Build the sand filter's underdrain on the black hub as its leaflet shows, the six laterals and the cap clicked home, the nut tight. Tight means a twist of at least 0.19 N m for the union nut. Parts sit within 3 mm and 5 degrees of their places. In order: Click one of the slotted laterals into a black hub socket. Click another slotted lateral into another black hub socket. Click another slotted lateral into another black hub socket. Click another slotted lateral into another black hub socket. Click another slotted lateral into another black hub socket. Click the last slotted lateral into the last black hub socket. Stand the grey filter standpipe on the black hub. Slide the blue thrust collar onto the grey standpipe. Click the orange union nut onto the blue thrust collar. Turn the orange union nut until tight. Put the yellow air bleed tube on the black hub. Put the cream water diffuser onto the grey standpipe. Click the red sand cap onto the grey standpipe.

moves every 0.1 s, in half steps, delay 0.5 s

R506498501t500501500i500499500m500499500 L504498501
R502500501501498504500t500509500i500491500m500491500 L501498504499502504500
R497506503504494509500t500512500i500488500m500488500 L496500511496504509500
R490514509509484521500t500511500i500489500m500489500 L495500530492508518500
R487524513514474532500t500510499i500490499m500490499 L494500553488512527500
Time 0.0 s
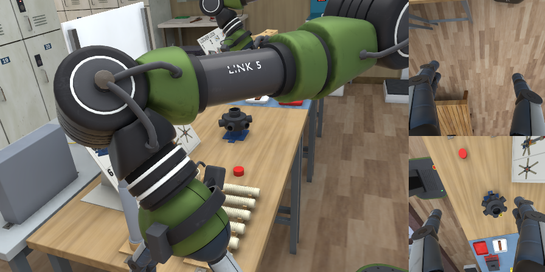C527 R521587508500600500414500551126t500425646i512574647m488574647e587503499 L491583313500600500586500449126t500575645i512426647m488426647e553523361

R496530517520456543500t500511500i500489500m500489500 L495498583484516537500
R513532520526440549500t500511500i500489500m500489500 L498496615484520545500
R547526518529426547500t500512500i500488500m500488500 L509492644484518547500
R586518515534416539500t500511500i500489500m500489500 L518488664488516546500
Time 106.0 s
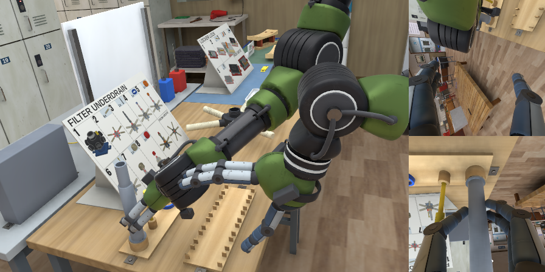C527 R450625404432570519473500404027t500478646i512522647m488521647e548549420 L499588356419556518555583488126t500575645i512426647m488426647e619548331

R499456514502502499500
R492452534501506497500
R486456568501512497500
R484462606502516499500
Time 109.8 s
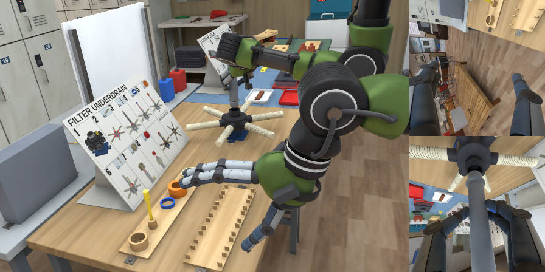C527 R518599537476571566406500467024t500481644i512522646m488520646e589564451 L499588356419556518555583488126t500575645i512426647m488426647e619548331

hold
R501498497
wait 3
R502500499497500499500
R503504501t500520492i500478491m500480492
R502510503496500500500
R502514503495500503500
R502516503
R503518501
R502516499
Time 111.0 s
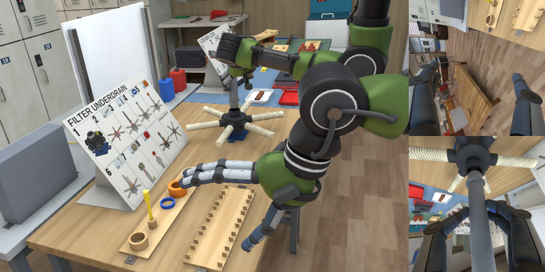C527 R518599537476572566406500467024t500481644i512522646m488520646e589564451 L499588356419556518555583488126t500575645i512426647m488426647e619548331

R502512499
hold
hold
hold
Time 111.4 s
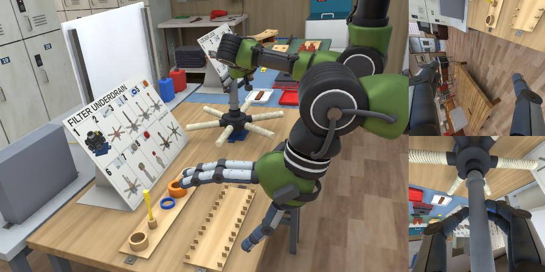C527 R518601537476573564406498467024t500480644i512522646m488520646e588564451 L499588356419556518555583488126t500575645i512426647m488426647e619548331

hold
R502502499
R502506499
R502512499
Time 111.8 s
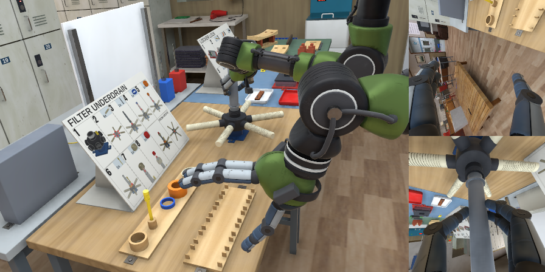C527 R518604537476573564406498467024t500480644i512522646m488520646e588564451 L499588356419556518555583488126t500575645i512426647m488426647e619548331

R501516497
R501516497
R502514499
R502508499
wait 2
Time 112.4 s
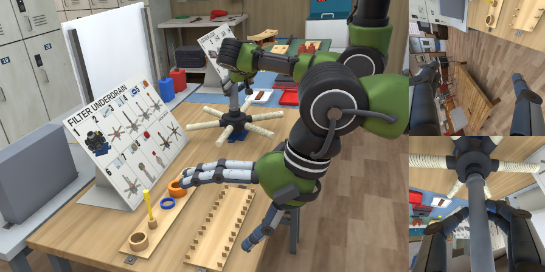C527 R518605537476573564406498467024t500480644i512522646m488520646e588564451 L499588356419556518555583488126t500575645i512426647m488426647e619548331

hold
hold
hold
hold
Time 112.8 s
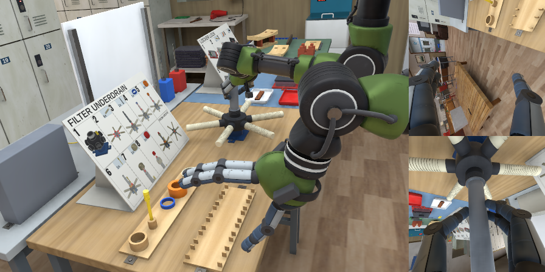C527 R518607537476573564406498467024t500480644i512522646m488520646e588564451 L499588356419556518555583488126t500575645i512426647m488426647e619548331

Rt500511497i500489497m500490497
Rt500500499i500499500m500499500
Rt500499500i500502500m500501500
R502498499t500498500i500503500m500503500
Rt500497500i500504500m500504500
Rt500494500i500506500m500506500
Rt500494500i500504500m500506500
Rm500504500
